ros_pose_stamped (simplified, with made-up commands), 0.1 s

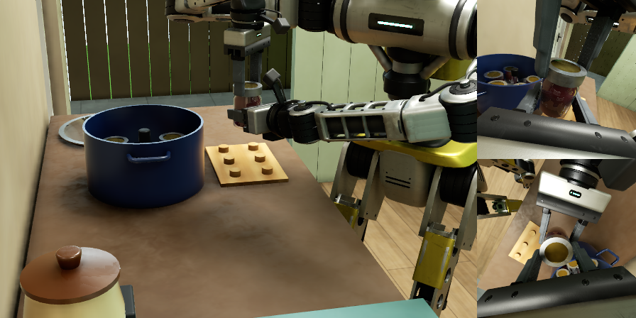R 305 -220 247, 0 0 -100, 99 16 0, 57. L 303 -223 191, -34 -92 -17, -94 35 0, 57. Base. Camera 1369 592 637, -73 -57 -38, -62 79 0
right_pose: {position: {x: 0.3045, y: -0.2203, z: 0.2471}, orientation: {x: 0.647, y: 0.763, z: -0.001, w: 0.000}}
right_gripper: {position: 0.0575}
left_pose: {position: {x: 0.3035, y: -0.2229, z: 0.1915}, orientation: {x: 0.437, y: -0.627, z: 0.368, w: 0.530}}
left_gripper: {position: 0.0572}
base: {forward: 0.0000, left: 0.0000, turn_left: 0.000}

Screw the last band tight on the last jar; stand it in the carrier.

right_pose: {position: {x: 0.3045, y: -0.2203, z: 0.2481}, orientation: {x: 0.815, y: 0.580, z: -0.001, w: 0.000}}
right_gripper: {position: 0.0518}
left_pose: {position: {x: 0.3033, y: -0.2234, z: 0.1914}, orientation: {x: 0.438, y: -0.627, z: 0.368, w: 0.528}}
left_gripper: {position: 0.0512}
